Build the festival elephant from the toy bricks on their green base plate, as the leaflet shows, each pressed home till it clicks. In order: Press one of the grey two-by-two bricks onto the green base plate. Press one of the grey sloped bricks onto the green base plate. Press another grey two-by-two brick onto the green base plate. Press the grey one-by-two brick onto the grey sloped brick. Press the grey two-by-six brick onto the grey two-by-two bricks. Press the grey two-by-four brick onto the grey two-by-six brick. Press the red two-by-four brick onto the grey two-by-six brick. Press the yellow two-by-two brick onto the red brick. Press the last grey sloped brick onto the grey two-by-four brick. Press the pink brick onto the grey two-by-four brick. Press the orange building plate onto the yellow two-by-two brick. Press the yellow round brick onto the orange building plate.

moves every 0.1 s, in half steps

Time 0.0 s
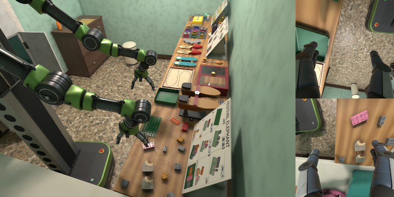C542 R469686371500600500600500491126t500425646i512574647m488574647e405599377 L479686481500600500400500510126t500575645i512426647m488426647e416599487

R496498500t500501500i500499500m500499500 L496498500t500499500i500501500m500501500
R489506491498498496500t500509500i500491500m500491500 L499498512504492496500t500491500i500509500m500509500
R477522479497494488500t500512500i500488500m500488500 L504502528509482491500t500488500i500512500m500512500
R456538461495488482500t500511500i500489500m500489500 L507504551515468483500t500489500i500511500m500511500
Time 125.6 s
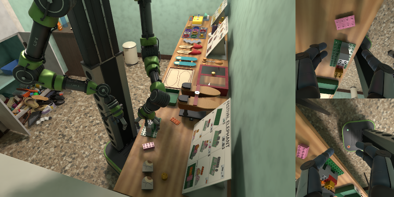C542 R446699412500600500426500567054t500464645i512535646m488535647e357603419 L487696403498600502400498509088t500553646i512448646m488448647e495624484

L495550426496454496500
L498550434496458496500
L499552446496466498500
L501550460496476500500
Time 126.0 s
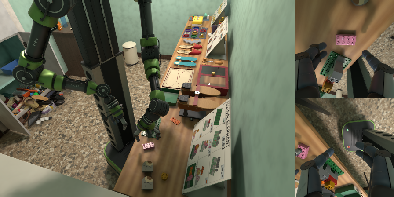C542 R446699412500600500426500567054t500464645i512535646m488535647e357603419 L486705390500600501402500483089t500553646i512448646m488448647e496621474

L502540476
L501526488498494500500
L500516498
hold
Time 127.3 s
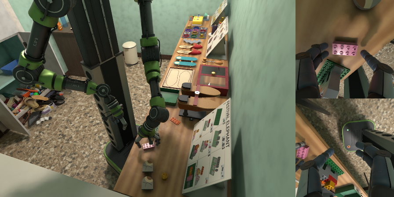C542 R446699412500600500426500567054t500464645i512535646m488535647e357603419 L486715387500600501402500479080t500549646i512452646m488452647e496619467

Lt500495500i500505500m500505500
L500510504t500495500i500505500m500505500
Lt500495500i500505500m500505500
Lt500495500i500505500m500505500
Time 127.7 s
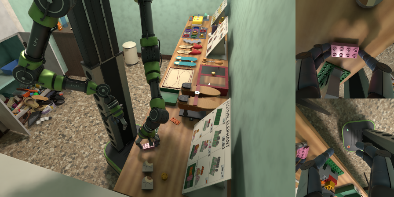C542 R446699412500600500426500567054t500464645i512535646m488535647e357603419 L486717388500600501402500479070t500544646i512457646m488457647e497618466

Lt500495500i500505500m500505500
Lt500495500i500505500m500505500
Lt500495500i500505500m500505500
L500496502t500499500i500501500m500501500
L500482502t500488498i500509499m500509499
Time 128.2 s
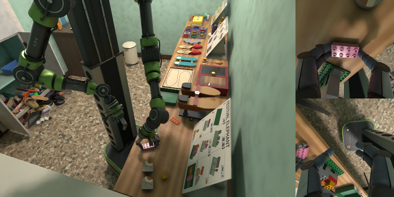C542 R446699412500600500426500567054t500464645i512535646m488535647e357603419 L486717388500600500402500479061t500539646i512461647m488461647e497618466

L500466506500502500500t500475494i500518497m500518497
L499446516500506500500t500466489i500526494m500526494
L500430530500512498500t500468490i500526494m500526494
L505412546500520498500t500468490i500528493m500528493
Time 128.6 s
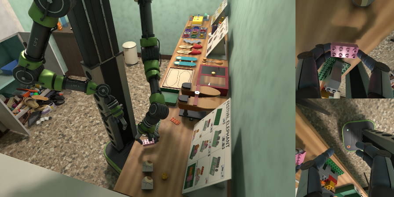C542 R446699412500600500426500567054t500464645i512535646m488535647e357603419 L486708390500600500401500483057t500536645i512462646m488462647e496621472

L510400561500528498500i500529493m500529493
L515400575500536500500
L519410587502542500500
L516434597502546500500
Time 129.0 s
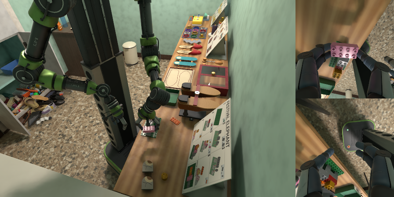C542 R446699412500600500426500567054t500464645i512535646m488535647e357603419 L489692402500600500400500503057t500536645i512462646m488462647e495624485

L514462603504546498500
L509494605502540498500
L504518598500532496500
L501538576500520498500
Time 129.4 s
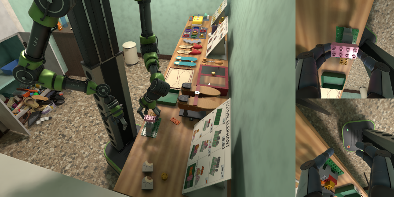C542 R446699412500600500426500567054t500464645i512535646m488535647e357603419 L490690416501600500403502522057t500536645i512462646m488462647e494626497

L501546550
L500540524
L499528510
L500516504
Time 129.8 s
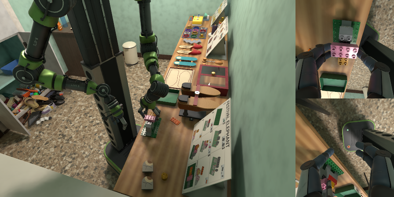C542 R446699412500600500426500567054t500464645i512535646m488535647e357603419 L490697422502600500404502527057t500536645i512462646m488462647e493626502

L500510502
hold
hold
hold
hold
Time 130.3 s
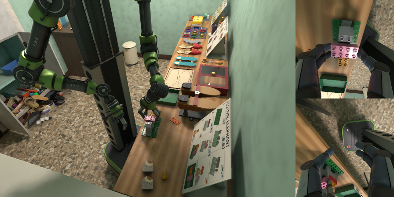C542 R446699412500600500426500567054t500464645i512535646m488535647e357603419 L490698422502600500404502527057t500536645i512462646m488462647e493626502

hold
L500504496
L499508492
L499510492
L498508496
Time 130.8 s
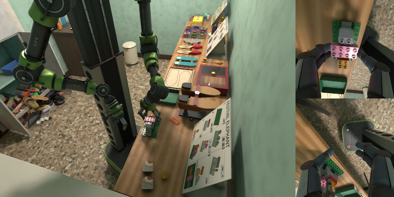C542 R446699412500600500426500567054t500464645i512535646m488535647e357603419 L490700421502600500404502527057t500536645i512462646m488462647e494626500

L500508500
L500508500
L500514502
L500520502
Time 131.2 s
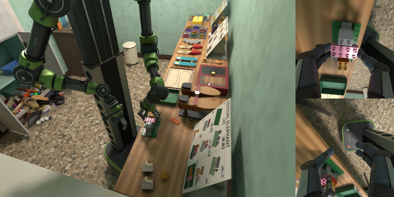C542 R446699412500600500426500567054t500464645i512535646m488535647e357603419 L490701421502600500404502527057t500536645i512462646m488462647e494626500

L500526502
L500528502
Lt500468490i500527494m500528494
hold
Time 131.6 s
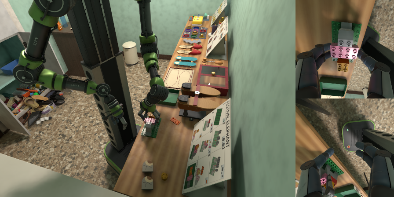C542 R446699413500600500426500567054t500464645i512535646m488535647e357603419 L490702421502600499404502527057t500536644i512462646m488462646e494626499

L502514502
L502504502
L502500502
hold
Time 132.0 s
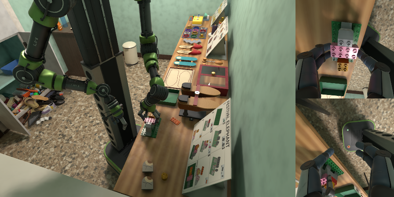C542 R446699412500600500426500567054t500464645i512535646m488535647e357603419 L490702421502600500404502527057t500536644i512462646m488462646e494626500

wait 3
L502500500t500483496i500514498m500514498
Lt500501500i500501500m500501500
L502498500t500501500i500499500m500499500
L500494502t500502500i500497500m500497500
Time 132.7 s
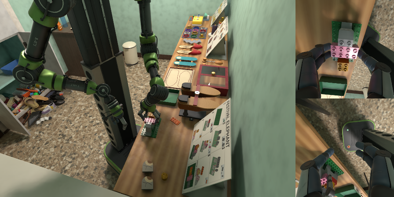C542 R446699412500600500426500567054t500464645i512535646m488535647e357603419 L490701421502600500404502527061t500538644i512461646m488461647e494626500

L500480502t500502500i500496500m500496500
L502462502t500506500i500494500m500494500
L516446501500496500500t500507501i500496500m500496500
L534442500500488500500t500505501i500499500m500499500
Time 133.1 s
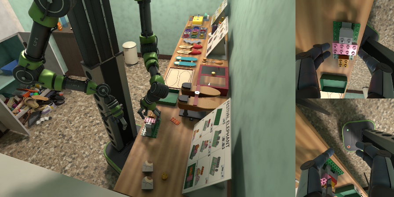C542 R446699412500600500426500567054t500464645i512535646m488535647e357603419 L490696421502600500404502526071t500543645i512455646m488455647e494626501

L562450502498468500500
L586466503498446500500
L606488507498426500500
L614510509498418500500
